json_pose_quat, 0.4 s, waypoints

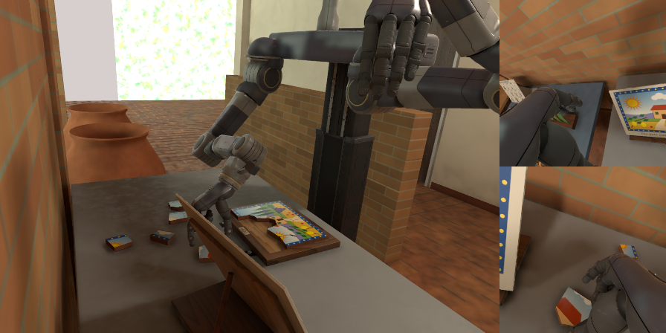R 450 77 47, 10 29 -95, 94 -34 0, 46, tips 15 5 124, 15 88 126, 6 44 74, -10 40 66, -22 39 60. L 401 411 443, 0 0 -100, -87 -50 0, 96, tips 15 12 123, 21 -106 124, 4 -106 125, -13 -107 122, -28 -104 102. Base. Camera 829 689 475, -59 -74 -32, -79 61 6
{"right": {"position": [0.450, 0.077, 0.047], "rotation": [0.088, -0.809, -0.567, -0.126], "gripper": 0.046, "thumb": [0.015, 0.005, 0.124], "index": [0.015, 0.088, 0.126], "middle": [0.006, 0.044, 0.074], "ring": [-0.010, 0.040, 0.066], "little": [-0.022, 0.039, 0.060]}, "left": {"position": [0.401, 0.411, 0.443], "rotation": [0.000, -0.866, 0.500, -0.002], "gripper": 0.096, "thumb": [0.015, 0.012, 0.123], "index": [0.021, -0.106, 0.124], "middle": [0.004, -0.106, 0.125], "ring": [-0.013, -0.107, 0.122], "little": [-0.028, -0.104, 0.102]}, "base": [0.000, 0.000, 0.000]}

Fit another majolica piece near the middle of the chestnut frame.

{"right": {"position": [0.449, 0.077, 0.033], "rotation": [0.088, -0.809, -0.567, -0.127], "gripper": 0.039, "thumb": [0.015, 0.009, 0.124], "index": [0.015, 0.084, 0.126], "ring": [-0.010, 0.040, 0.065], "little": [-0.022, 0.040, 0.059]}, "left": {"position": [0.402, 0.411, 0.443]}}
